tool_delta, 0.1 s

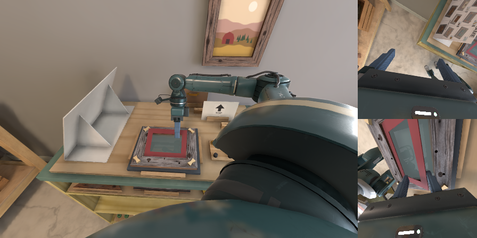R -6 434 394, -2 92 -38, 5 38 92, 46. L -580 107 138, -7 94 33, 98 1 19, 110. Base. Head -45 42. Camera 522, 0 67 74, 100 0 0

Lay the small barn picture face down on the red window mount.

R500512512500500500500 L500500500 B500500500 E501500
